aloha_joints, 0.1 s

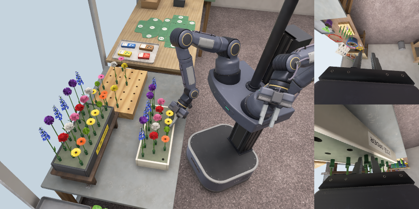R joints -10 68 1 119 9 -51 -29, 488 -31 821, 70 26 -67, -35 94 -1, 26. L joints 13 -34 15 126 -49 57 57, 302 371 1234, 51 51 -69, -71 71 0, 26. Torso joints 576. Base. Camera 866 693 1914, -25 -61 -75, -93 38 1
[0.221, -0.597, 0.260, 2.198, -0.861, 1.001, 1.001, 0.24, -0.167, 1.190, 0.025, 2.070, 0.165, -0.891, -0.500, 0.23, 0.576, 0.000, 0.000, 0.000]

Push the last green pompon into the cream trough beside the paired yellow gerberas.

[0.221, -0.597, 0.260, 2.199, -0.861, 1.001, 1.001, 0.24, -0.167, 1.172, 0.025, 2.096, 0.165, -0.899, -0.498, 0.23, 0.576, 0.000, 0.000, 0.000]
